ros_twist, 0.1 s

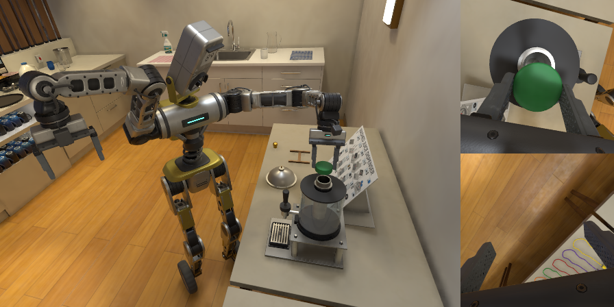R 345 -429 562, 0 0 -100, -10 100 0, 110. L 555 264 378, 25 -24 -94, -71 -71 -1, 56. Base. Camera 1056 -349 941, -74 39 -55, 51 86 -8

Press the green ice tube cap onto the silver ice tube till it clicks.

right_twist: {linear: {x: 0.000, y: 0.000, z: 0.000}, angular: {x: 0.00, y: 0.00, z: 0.00}}
right_gripper: {position: 0.110}
left_twist: {linear: {x: 0.030, y: -0.031, z: -0.010}, angular: {x: 0.00, y: 0.00, z: 0.00}}
left_gripper: {position: 0.046}
cmd_vel: {linear: {x: 0.000, y: 0.000}, angular: {z: 0.00}}
